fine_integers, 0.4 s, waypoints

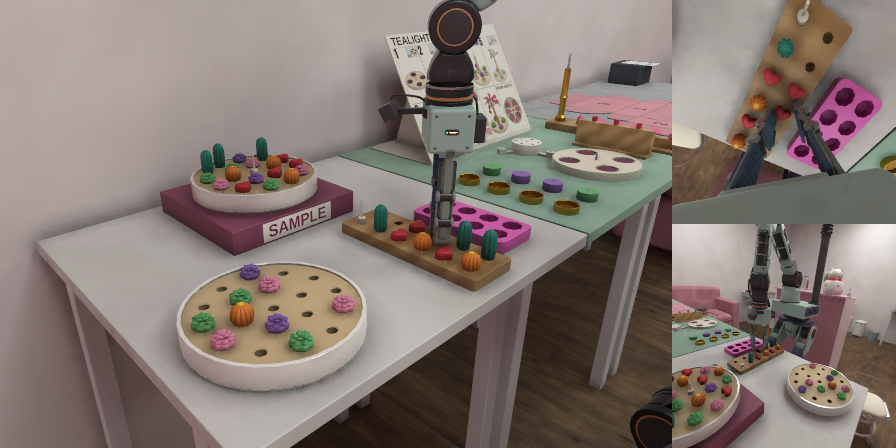R 447 152 42, -1 0 -100, 71 -70 -1, 32. Camera 3 754 377, 68 -60 -41, -67 -74 -2
44749,15212,4203,-28965,-12065,85,3201

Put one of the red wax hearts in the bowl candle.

44739,15208,4228,-28896,-12041,3,2004
